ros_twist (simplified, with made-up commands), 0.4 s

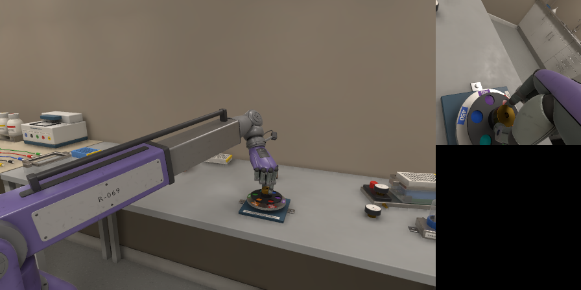R 653 -338 67, 0 -1 -100, -75 -66 1, 8, tips 16 27 121, 15 68 123, 7 32 70, -8 29 64, -17 31 57. Base. Camera -132 -501 431, 88 38 -27, 40 -92 0

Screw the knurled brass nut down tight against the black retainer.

twist: {linear: {x: 0.002, y: 0.003, z: 0.000}, angular: {x: 0.02, y: 0.00, z: 0.56}}
gripper: {position: 0.009}
thumb: {thumb_x: -0.005, thumb_y: -0.034, thumb_z: 0.010}
index: {index_x: -0.007, index_y: 0.047, index_z: 0.011}
middle: {middle_x: 0.000, middle_y: 0.000, middle_z: 0.000}
ring: {ring_x: 0.000, ring_y: -0.003, ring_z: 0.002}
little: {little_x: 0.000, little_y: 0.000, little_z: 0.000}
cmd_vel: {linear: {x: 0.000, y: 0.000}, angular: {z: 0.000}}
